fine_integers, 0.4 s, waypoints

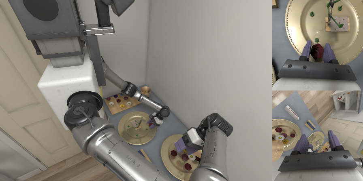R 413 -332 409, -58 2 -82, -81 11 58, 60. L 410 41 54, -64 -4 -77, -5 100 0, 37. Base. Camera 151 -542 975, 17 73 -66, 97 -23 0
41345,-33235,40931,17559,-19662,-5800,6029,41026,4087,5384,637,-24425,297,3735,0,0,0

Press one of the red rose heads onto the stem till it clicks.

41395,-33165,40850,17516,-19656,-5831,6029,40637,4180,5384,658,-24422,317,3691,-52,-11,1
